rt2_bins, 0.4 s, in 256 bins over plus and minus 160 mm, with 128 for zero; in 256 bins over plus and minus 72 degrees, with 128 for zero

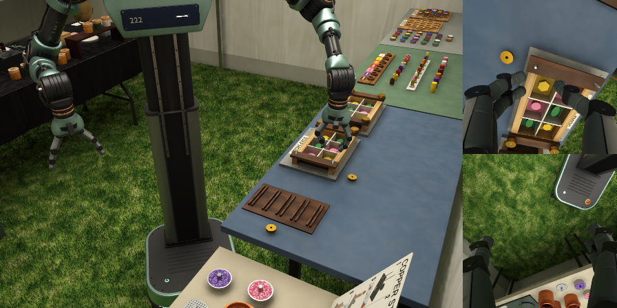R 269 -309 192, 0 0 -100, -38 92 0, 126, tips 0 -75 146, 12 74 147, -12 74 147. L 290 515 126, -1 -1 -100, -44 -90 1, 39, tips 0 29 146, 12 -27 147, -12 -27 147. Base. Camera 1405 -13 881, -83 13 -55, 18 98 -4

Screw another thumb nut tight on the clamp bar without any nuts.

0 128 128 128 128 128 128 0 128 128 128 128 128 128 128 128 128 154 163 113 128 127 202 177 128 128 128 128 128 128 128 128 128 128 128 128
